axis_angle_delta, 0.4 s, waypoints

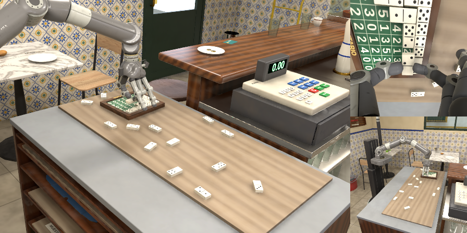R 746 159 73, 2 -6 -100, 28 -96 6, 18, tips 0 -23 158, 30 104 171, 0 18 160, -30 109 170. Base. Camera 81 -1200 738, 49 75 -44, 85 -52 7

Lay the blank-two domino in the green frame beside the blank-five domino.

position: -0.1 0.2 0.0; rotation: 0.59 0.73 -0.35 0.3; gripper: 0.3; thumb: 0.0 0.3 -0.2; index: 0.0 0.0 0.0; middle: 0.0 -0.3 -0.2; ring: 0.0 0.4 -0.3
